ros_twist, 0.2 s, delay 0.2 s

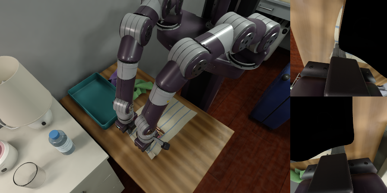R 495 -48 15, 0 0 -100, 100 0 0, 2. L 497 71 13, 0 0 -100, -100 0 0, 2. Base. Camera 706 275 790, -43 -42 -80, -68 73 -2

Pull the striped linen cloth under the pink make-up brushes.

right_twist: {linear: {x: 0.000, y: -0.001, z: 0.006}, angular: {x: -0.02, y: -0.02, z: 0.00}}
right_gripper: {position: 0.003}
left_twist: {linear: {x: 0.000, y: 0.004, z: -0.001}, angular: {x: 0.00, y: 0.00, z: 0.00}}
left_gripper: {position: 0.000}
cmd_vel: {linear: {x: 0.000, y: 0.000}, angular: {z: 0.00}}
